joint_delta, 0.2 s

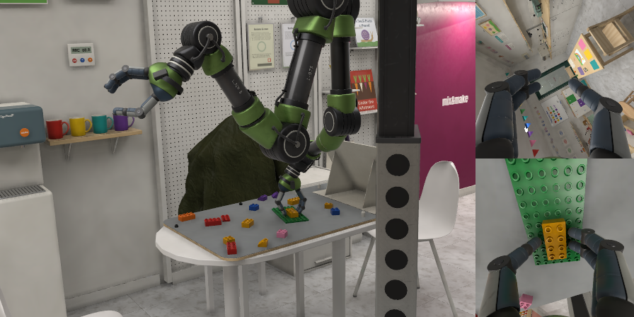R joints 56 -11 78 40 -69 79, 285 -414 772, -4 -3 -100, -87 -49 5, 42, tips 0 -30 145, 12 29 146, -12 29 146. L joints 46 12 135 0 -107 -45, 491 550 1322, 91 28 -29, -39 38 -84, 43, tips 0 30 145, 12 -29 146, -12 -29 146. Torso joints 799. Base. Camera -111 1639 1422, 28 -94 -20, -96 -28 -4

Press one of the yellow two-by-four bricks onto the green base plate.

R501496512498494505501t500500500i500500500m500500500 L500500500500500500501t500500500i500500500m500500500 B500500500
